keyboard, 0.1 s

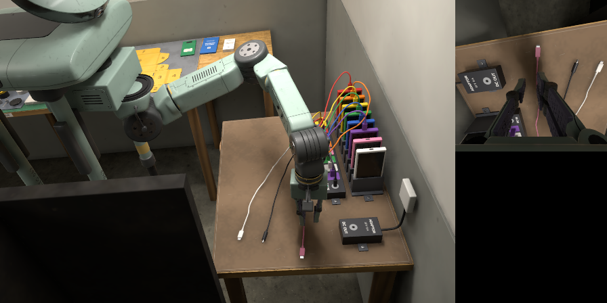R 94 805 629, 1 100 2, -98 0 19, 21. Base. Camera 1665, -10 66 75, 99 15 0

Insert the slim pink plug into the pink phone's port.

> a6 f7 s4
